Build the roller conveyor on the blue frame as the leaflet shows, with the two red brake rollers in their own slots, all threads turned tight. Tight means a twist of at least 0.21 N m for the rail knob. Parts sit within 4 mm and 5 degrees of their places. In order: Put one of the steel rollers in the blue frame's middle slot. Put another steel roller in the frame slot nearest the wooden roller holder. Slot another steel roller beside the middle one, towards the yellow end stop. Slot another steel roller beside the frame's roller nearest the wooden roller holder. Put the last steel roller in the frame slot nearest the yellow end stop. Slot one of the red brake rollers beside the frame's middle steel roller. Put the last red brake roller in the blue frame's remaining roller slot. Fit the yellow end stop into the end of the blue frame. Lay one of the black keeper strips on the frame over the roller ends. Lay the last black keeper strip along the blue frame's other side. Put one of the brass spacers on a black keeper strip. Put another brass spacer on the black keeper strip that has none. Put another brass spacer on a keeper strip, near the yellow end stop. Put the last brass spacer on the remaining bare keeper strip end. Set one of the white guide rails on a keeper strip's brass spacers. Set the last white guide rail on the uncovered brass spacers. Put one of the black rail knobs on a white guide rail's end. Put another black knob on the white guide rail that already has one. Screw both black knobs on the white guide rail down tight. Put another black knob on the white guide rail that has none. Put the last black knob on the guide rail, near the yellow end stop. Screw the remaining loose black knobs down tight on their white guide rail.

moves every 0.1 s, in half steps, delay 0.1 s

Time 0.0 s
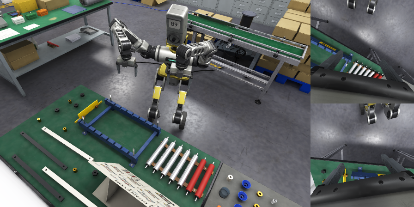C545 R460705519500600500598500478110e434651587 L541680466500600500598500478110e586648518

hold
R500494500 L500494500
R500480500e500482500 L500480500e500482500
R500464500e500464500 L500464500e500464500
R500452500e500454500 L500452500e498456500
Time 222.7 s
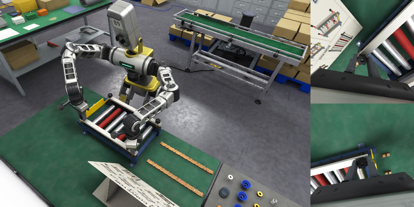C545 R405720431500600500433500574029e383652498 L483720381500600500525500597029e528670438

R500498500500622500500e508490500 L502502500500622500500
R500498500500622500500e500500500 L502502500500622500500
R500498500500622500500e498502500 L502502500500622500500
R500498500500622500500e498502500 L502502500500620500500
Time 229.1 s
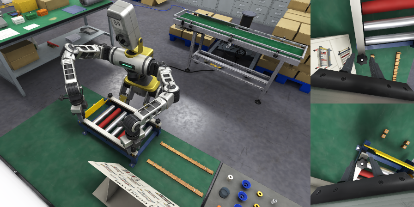C545 R405720431500600500469500595042e380656498 L483720381500600500562500578042e528671438

R500500500500378500500 L500500500500378500500
R500500500500380500500e494510499 L500500500500378500500e498490502
R500500500500380500500 L500500500500378500500
R500500500500378500500 L500498500500378500500
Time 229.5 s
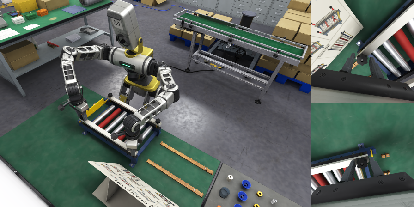C545 R405720431500600500411500546042e379659497 L484720381500600500489500599042e528670438

R500500500500378500500 L500500500500380500500
R500500500500378500500 L498500500500380500500
R500500500500378500500 L498500500500378500500
R500500500500378500500 L500500500500378500500
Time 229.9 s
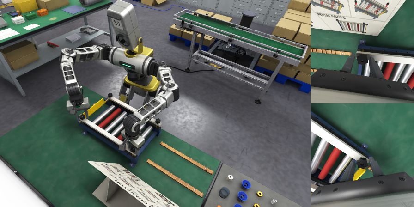C545 R405720431500600500409500458042e377662497 L483720381500600500416500554042e528669438

R500500500500378500500 L502500500500378500500e500488502
R500500500502378500500 L502500500500378500500
R500502500502380500500 L498498500500378500500
R500500500500380500500e498506500 L498502500500378500500
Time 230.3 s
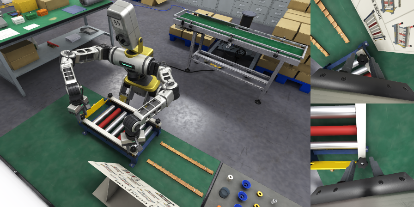C545 R405720431499600500487500401042e376666496 L483720381500600500410500457042e527667438

R500500500500378498500 L500500500500378500500
R500500500500378500500 L502498500500380500500
R500500500500378500500 L500500500502380500500
R500500500500378500500 L500502500502378500500
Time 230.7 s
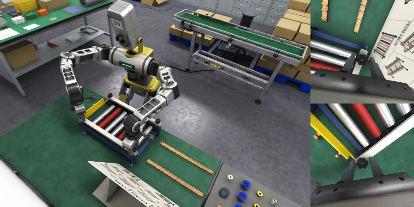C545 R405720431499600500569500428042e375668496 L483720381500600500477500403042e527666439

R500500500500378500500 L500500500500378500500e497486503
R500500500502388500500 L500500500500386500500
R500500500500428500500 L500498500500428500500
L500500500
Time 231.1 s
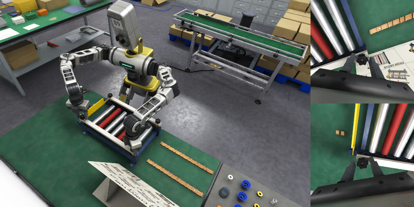C545 R405720431500600500600500494042e374670496 L483720381499600500550500414042e527664439

R500500500500496500500 L500500500500496500500
hold
R500500500 L500500500
R500500500500508500460 L500500500500508500460
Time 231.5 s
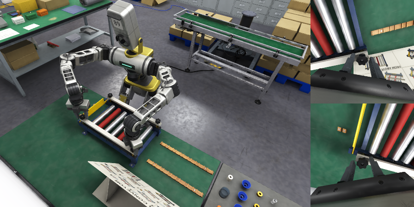C545 R405720431500600500600500496042e374670496 L483720381499600500552500415042e527664439

R500500500500550500460e502488502 L500500500500550500460
R500500500500596500470 L500500500500596500471
R500500500500618500500 L500500500500618500500
R498500500500622500500 L500500500500620500500
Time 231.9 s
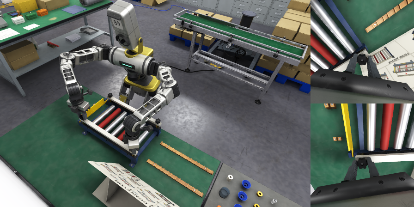C545 R405720431500600500582500442029e375668496 L483720381500600500497500400029e527665439

R498500500500622500500 L500500500500622500500
R498500500500622500500 L500500500500622500500
R498500500500622500500 L500500500500622500500
R500500500500622500500e506484501 L500500500500622500500
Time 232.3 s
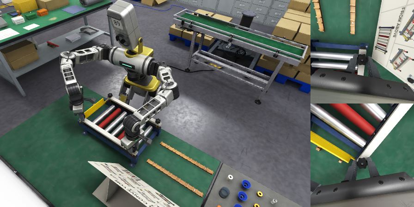C545 R405720431500600500506500400029e375667496 L483720381500600501420501440029e527667438

R500500500500622502500 L500500500498622500500
R500500500500622500500 L502500500500622502500
R500500500500620500500 L502500500500622502500e504502499
R498500500500620502500 L500500500500622502500
